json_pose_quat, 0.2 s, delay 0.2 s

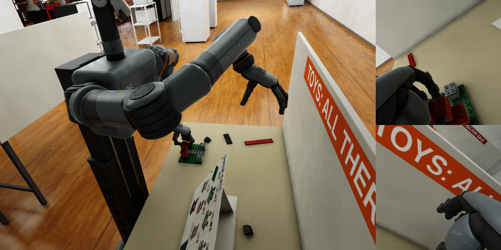R 537 51 1238, 0 0 -100, 100 0 0, 96, tips 17 -13 122, 29 106 123, 6 107 125, -18 107 121. L 152 228 854, 1 -2 -100, -93 -36 0, 14, tips 17 -25 108, 26 -67 109, 6 -45 63, -14 -43 56. Base. Camera 590 -631 1606, -36 76 -55, 92 37 -9
{"right": {"position": [0.537, 0.051, 1.238], "rotation": [0.000, -0.707, -0.707, 0.000], "gripper": 0.096, "thumb": [0.017, -0.013, 0.122], "index": [0.029, 0.106, 0.123], "middle": [0.006, 0.107, 0.125], "ring": [-0.018, 0.107, 0.121]}, "left": {"position": [0.152, 0.228, 0.854], "rotation": [0.007, 0.825, -0.565, 0.012], "gripper": 0.014, "thumb": [0.017, -0.025, 0.108], "index": [0.026, -0.067, 0.109], "middle": [0.006, -0.045, 0.063], "ring": [-0.014, -0.043, 0.056]}, "base": [0.000, 0.000, 0.000]}

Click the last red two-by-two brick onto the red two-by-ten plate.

{"left": {"position": [0.150, 0.227, 0.849], "rotation": [0.005, 0.827, -0.562, 0.009], "gripper": 0.000, "thumb": [0.019, -0.040, 0.102], "index": [0.025, -0.051, 0.101], "ring": [-0.013, -0.043, 0.056]}}
